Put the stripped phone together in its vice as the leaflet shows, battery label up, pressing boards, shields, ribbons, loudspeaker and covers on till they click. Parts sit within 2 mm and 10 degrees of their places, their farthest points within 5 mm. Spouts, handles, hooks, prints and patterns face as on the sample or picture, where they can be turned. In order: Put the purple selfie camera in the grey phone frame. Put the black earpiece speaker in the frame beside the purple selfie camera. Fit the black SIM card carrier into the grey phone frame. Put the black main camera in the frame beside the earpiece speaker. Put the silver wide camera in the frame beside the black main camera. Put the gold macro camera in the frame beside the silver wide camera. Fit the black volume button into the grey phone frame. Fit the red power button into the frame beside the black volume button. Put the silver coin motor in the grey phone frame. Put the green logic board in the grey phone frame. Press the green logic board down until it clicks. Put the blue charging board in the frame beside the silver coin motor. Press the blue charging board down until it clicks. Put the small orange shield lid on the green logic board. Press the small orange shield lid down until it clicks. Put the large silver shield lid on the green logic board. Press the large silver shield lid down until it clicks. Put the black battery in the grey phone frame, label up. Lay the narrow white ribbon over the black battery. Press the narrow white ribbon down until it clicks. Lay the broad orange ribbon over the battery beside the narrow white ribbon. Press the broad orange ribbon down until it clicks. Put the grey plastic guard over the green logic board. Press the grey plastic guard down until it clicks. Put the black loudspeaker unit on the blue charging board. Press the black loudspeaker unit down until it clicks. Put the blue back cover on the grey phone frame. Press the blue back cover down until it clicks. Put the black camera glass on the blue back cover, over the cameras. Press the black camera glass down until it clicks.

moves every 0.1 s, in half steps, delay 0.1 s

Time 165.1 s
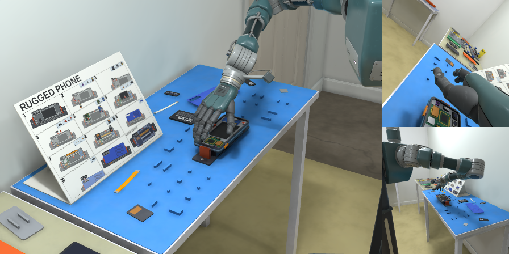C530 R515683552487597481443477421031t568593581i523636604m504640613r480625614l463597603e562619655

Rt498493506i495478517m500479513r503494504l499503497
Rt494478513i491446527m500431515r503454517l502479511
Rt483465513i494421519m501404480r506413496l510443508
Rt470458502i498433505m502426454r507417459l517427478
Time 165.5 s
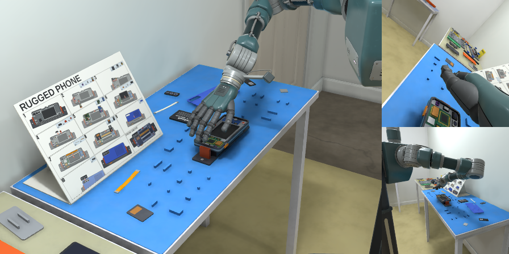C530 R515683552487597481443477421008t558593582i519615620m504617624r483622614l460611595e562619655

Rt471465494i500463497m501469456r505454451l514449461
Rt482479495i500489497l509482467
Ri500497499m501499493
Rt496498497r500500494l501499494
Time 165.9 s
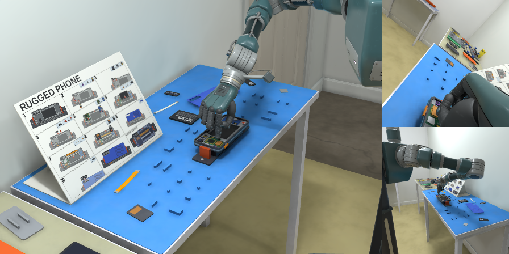C530 R515683552487597481443477421000t527547585i517551625m505544577r490540572l477539567e563619655

R502508496t498499498l500500496
R502518496i500499500
R503524498t499499498
R503524498t499500498
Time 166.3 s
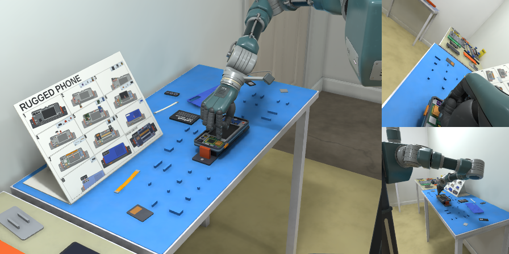C530 R515685552487597482443477421000t523544583i517548625m506543574r490540566l477538560e562620655

R503522498t498500498
R503528498
R504534499
R506538501
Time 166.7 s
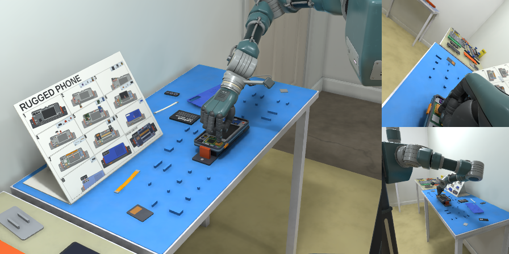C530 R515687552486597480444476421000t521544580i518546624m507543574r490540566l477538560e563622654

R507540503
Ri499504501
R507540503i499505502
Ri499504501
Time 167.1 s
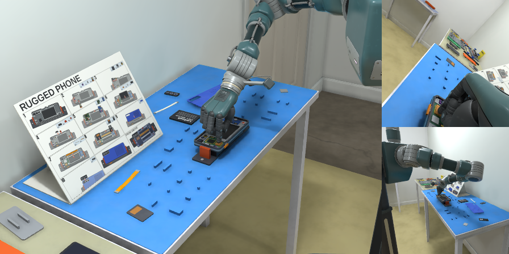C530 R514687552485597480444475421000t521544580i518545623m507543574r490540566l477538560e563622654

R507530503
R507510503e496490501
R506492501i499505502
R503478498502500499500
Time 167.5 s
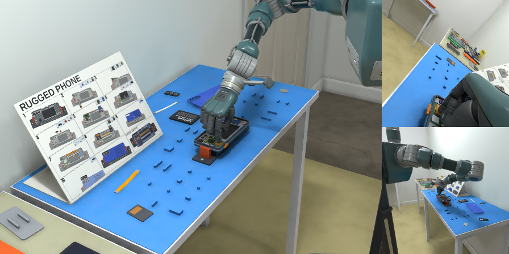C530 R515687552486597481443476421000t521544580i517547624m507543574r490540566l477538560e563621655

R500474497i500499500
hold
R502498499
hold
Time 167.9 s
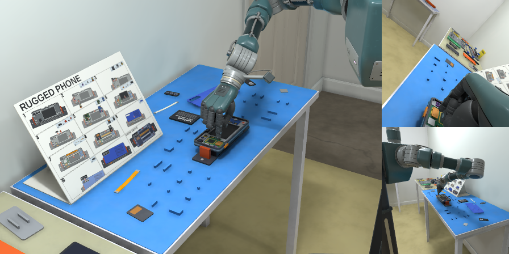C530 R515683552487597481443477421000t521544580i517549625m507543574r490540566l477538560e562618655

hold
Rt500500502i500503501
Rt499498518i498517504
Rt497481538i498537503
Rt495458540i498546500l501500499
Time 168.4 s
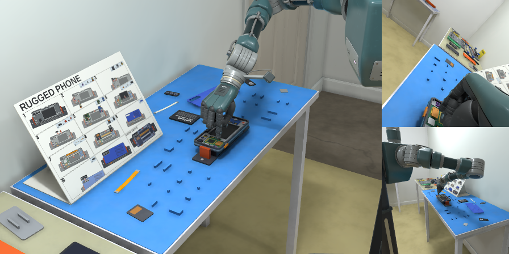C530 R515683552487597481443477421000t521544586i517554626m507543574r490540566l477538560e562618655

Rt496449523i500540496
Rt498464505i500525495l501501500
Rt499483498
Rt499493498
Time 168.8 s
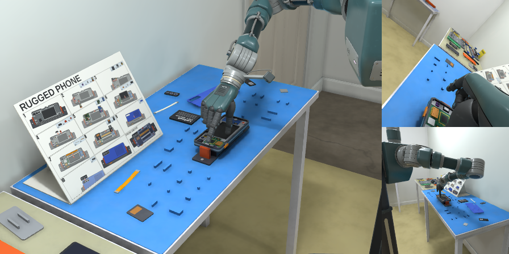C530 R515683552487597481443477421063t516494625i515602625m507543574r490540566l478539560e562618655

hold
R507490507t500509501i500495502
R516470523502496499500t500515501i500489501
R530462550502492499500t500514498i500489501
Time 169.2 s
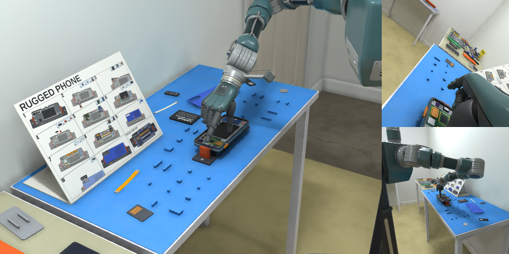C530 R515682553487597481443477421068t515490624i515604624m507543574r490540566l478539560e563618656

R545476574503486498500t500511493i500488496
R556492586505484497500t500511486i500488488e571430545
R557500584505484497500t501510485i501487483
R555502581505484497500t501511489i501490487
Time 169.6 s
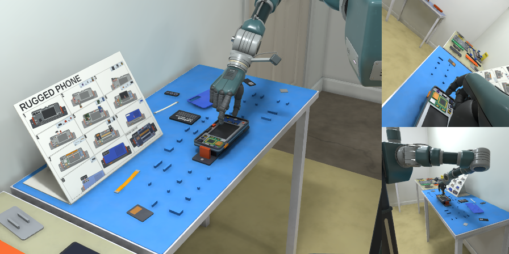C530 R524677567490598483450480416040t515510617i515585620m507543574r490540566l478539560e575605664

R551502579505484497500t501512495i501490494e595494534
R553502578505482497500t501508499e611518529
R557504584505480497500t500504499i501495498m500500499r500500499l501500499
R559502588506480498500t500497500i500498500m500501500r500501500
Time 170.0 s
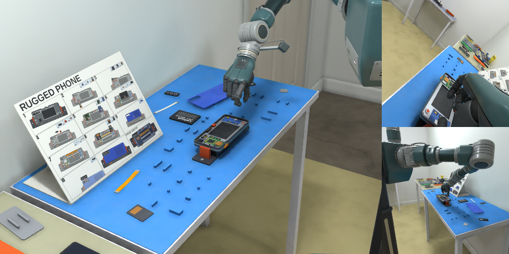C530 R535677585493599485459484410019t517523607i517572608m507543574r490540566l478539560e595602671

R561500589506480498500t500499500i500498501
R559502591506480498500i500498501m500500501r500500501
R557502592506482498500t500504499i501496499m500500499r500499500
R559504593505482497500t501512496i502488495m500500497r500500497l500500498
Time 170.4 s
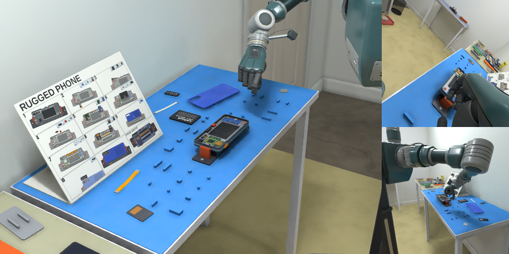C530 R547677604495599488472487405019t517523607i517569608m507544574r490540566l479539559e618604673

R559504593506480498500t500501500i500498500m499500500r499500500l500500501
R559504593508480497500t500498501i499504502m500500501r500500501l500500501e569508483
R559502593508480497500m500500502e561512482
R559506593508482497500
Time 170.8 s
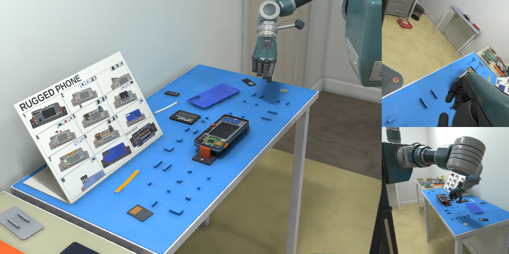C530 R559677624497600491485491402012t517527606i518565607m506544573r490540566l479539559e636605669

R556516590508482497500
R554534584508484497500
R541562564506488498500
R528586544
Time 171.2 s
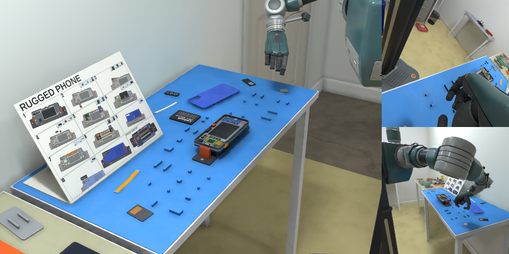C530 R571680643499600495497495400016t517525606i517568608m506544574r490540566l479539559e644606666

R516588526e473508510
R509572516e466504511
R505542507e479496508
Re492496503
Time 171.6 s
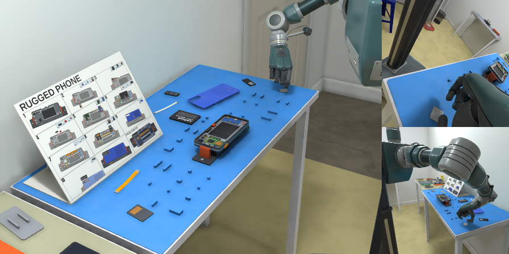C530 R575697650500600496500496400016t517525606i517568608m506544574r490540566l479539559e639606668

hold
hold
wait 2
R499500498
hold
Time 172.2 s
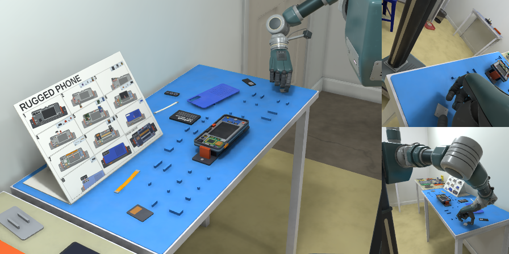C530 R576699650500600497500497400016t517525606i517568608m506544574r490540566l479539559e638606669

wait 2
R496508501503498500500
R495516503e480492507
R497522502e474488508
R500520500e476490507
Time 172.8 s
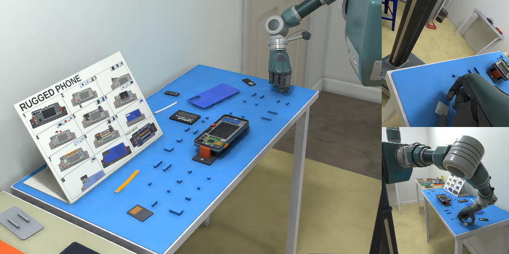C530 R575701651500600498501498400016t517525606i517568608m506544574r490540566l479539559e636605669

R500512500e490498502
hold
hold
Rt500502500i500497500
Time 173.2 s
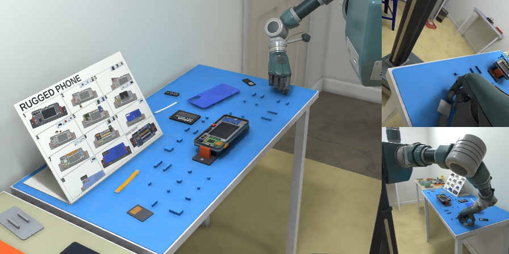C530 R575702651500600498501498400016t517525606i517568607m506544574r490540566l479539559e633604670

Rt501504500i501495500
hold
Rt500504501i500496501
Ri500496501
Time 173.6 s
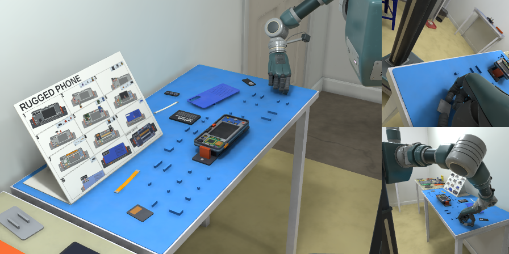C530 R575702651500600498501498400010t517528605i518564607m506544574r490540566l479539559e633604670

Rt500498500i499500500
Rt500501499i500498499m500500499r500500499l500500499
Rt501503499i501497498m500500497r500500497l500500497
Rl501500497
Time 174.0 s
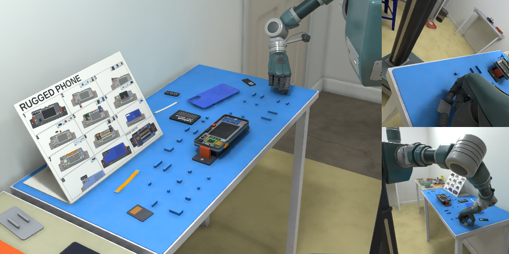C530 R575702651500600498501498400010t517528605i518563607m506544574r490540565l479539559e633604670

Rt500503499i501495498m500500497r500500497
Rm500500497r500500497l501501498
hold
Rm500500497r500500497l500500498
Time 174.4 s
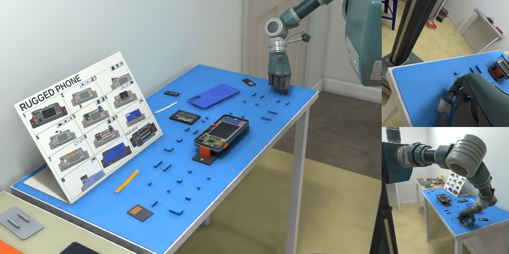C530 R575702651500600498501498400009t518529606i518564607m506544569r490540562l479540556e633604670

R500500497m500500497r500500497l500500498
R500474493
R495442486m500500497r500501498l500501498
R486420473500502500500
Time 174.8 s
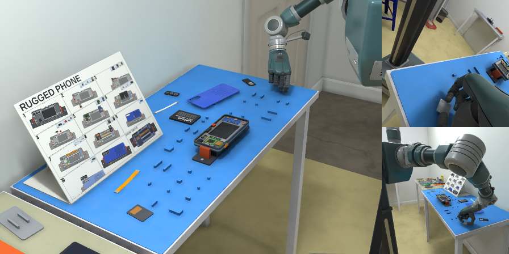C530 R575699650500600498501498400009t518529606i518564607m506544566r491540559l479540553e635604670

R476418458497506500500
R461442437497510500500t500503498m500501498r499501499l500501499
R446472420500514500500
R437492410500518500500
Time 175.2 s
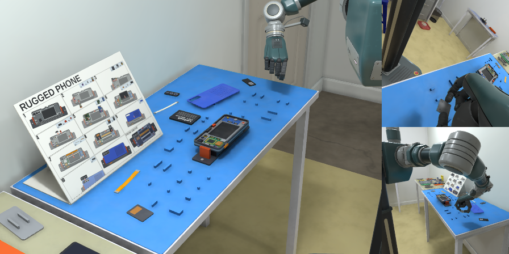C530 R568684640499600497496497400010t518529606i518564607m506545563r490541557l478542552e640603668

R437500407500518500500r500501499
R437502407500518500500
R435502408500518500500
R435502408500518500500
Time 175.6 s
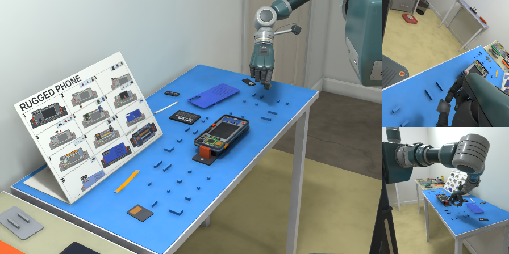C530 R555683621500600497483497402010t518530606i518564607m506545563r490542556l478542551e628603671

R435502408501518502500
R437502407500518503500
R437502407498518501500
R437502410500518500500e391500488
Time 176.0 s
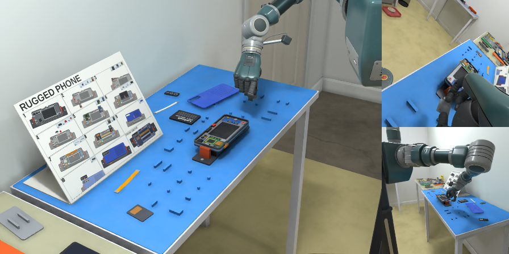C530 R541683602499600497470497405010t518530606i518564607m506545563r490542556l478542551e608604673

R435500408501518502500e387494479
R437500410501520502500e386496467
R438502409501520502500
R437502410501518502500
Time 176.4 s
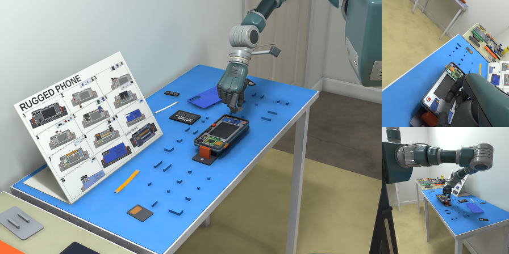C530 R528683583499600497458497409010t518530606i518564607m506545563r490542556l478542551e584604668

R438502409498518501500
R438506409498518501500
R442512414501518502500
R453526430501512502500
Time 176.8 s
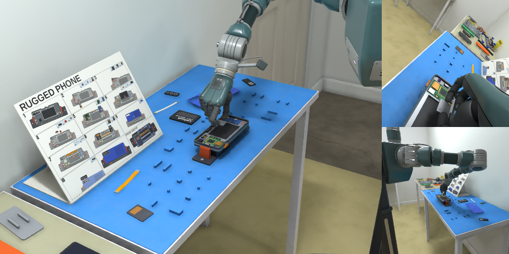C530 R514684564499600497447497415010t518530606i518564607m506545563r490542556l478542551e563607657

R469538453
R487530478
R497512492
hold
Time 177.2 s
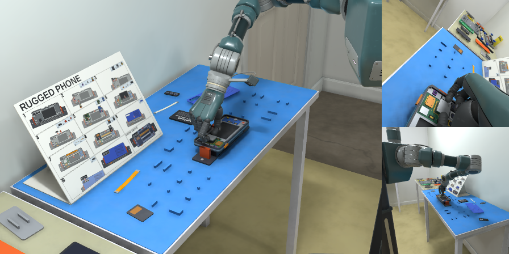C530 R509689555498600498444497417010t518530606i518564607m506545563r490542556l478542551e553613648

R502502499500502500500
R502502499
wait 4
R503502500
hold
